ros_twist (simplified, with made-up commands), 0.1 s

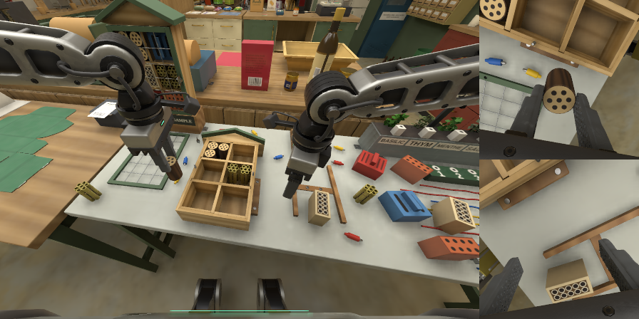R 347 -132 115, 1 0 -100, 92 -40 0, 88. L 370 170 155, -1 0 -100, -100 1 1, 35. Base. Head 0 49. Camera 119 0 443, 66 0 -75, 0 -100 0

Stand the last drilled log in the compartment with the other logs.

right_twist: {linear: {x: -0.094, y: -0.202, z: -0.007}, angular: {x: -0.02, y: 0.02, z: 0.31}}
right_gripper: {position: 0.088}
left_twist: {linear: {x: 0.175, y: -0.202, z: 0.003}, angular: {x: 0.03, y: -0.03, z: 0.21}}
left_gripper: {position: 0.027}
cmd_vel: {linear: {x: 0.000, y: 0.000}, angular: {z: 0.00}}
head: {pan: 0.00, tilt: 0.00}
